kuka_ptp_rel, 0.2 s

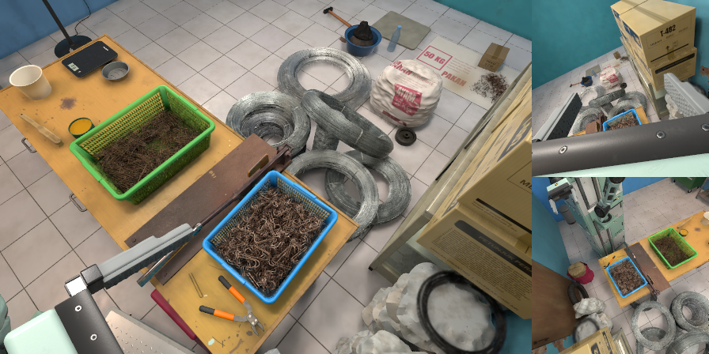R joints -20 36 -138 113 -83 -99 -78, 454 -453 732, 88 -38 -29, -43 -89 -16, 110. Torso joints 763. Camera 432 -508 996, 46 23 -86, 43 -90 -1

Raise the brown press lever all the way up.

PTP_REL {A1 0.02, A2 0.67, A3 0.90, A4 0.17, A5 0.61, A6 0.95, A7 0.12}
